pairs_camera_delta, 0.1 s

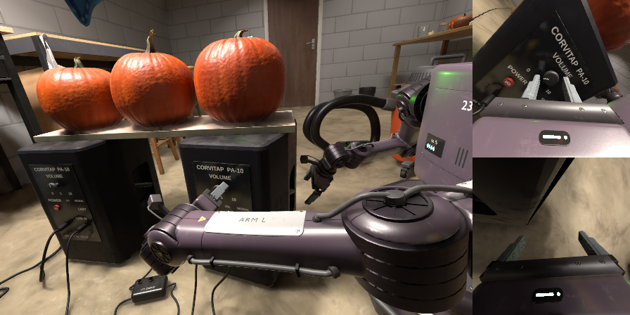R 291 130 880, -23 65 73, 18 -70 69, 110. L -48 94 567, 39 -35 85, 54 -66 -52, 46. Camera 633, -9 -93 -35

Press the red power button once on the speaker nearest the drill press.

R: position x=+0 y=+0 z=+0 | L: position x=-10 y=+20 z=-7 rotation rx=-1.5 ry=-2.7 rz=+0.3 grip=-40
